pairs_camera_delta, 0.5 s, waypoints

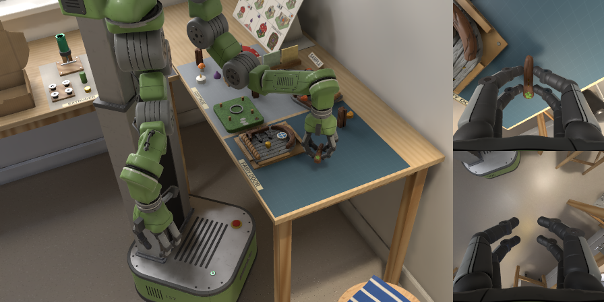R -166 233 1296, 7 74 67, 81 35 -47, 29, tips 18 -22 146, 18 23 147, -18 23 146, -18 -23 146. L 288 1 1613, 8 74 66, 94 16 -29, 11, tips 19 13 146, 18 -14 146, -18 -15 146, -18 15 146. Base. Camera 1915, -7 -74 -67

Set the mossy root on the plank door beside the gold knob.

R: position x=+1 y=+0 z=+0 grip=+1 thumb thumb_x=+0 thumb_y=+0 thumb_z=+0 index index_x=+0 index_y=+0 index_z=+0 middle middle_x=+0 middle_y=-1 middle_z=+0 ring ring_x=+0 ring_y=+0 ring_z=+0 | L: position x=-125 y=-20 z=+32 rotation rx=+3.7 ry=+31.5 rz=+28.9 grip=-11 thumb thumb_x=+0 thumb_y=-8 thumb_z=-3 index index_x=+0 index_y=+12 index_z=-5 middle middle_x=+0 middle_y=+13 middle_z=-5 ring ring_x=+0 ring_y=-13 ring_z=-5 | base forward=+0 left=+0 turn_left=+0.0
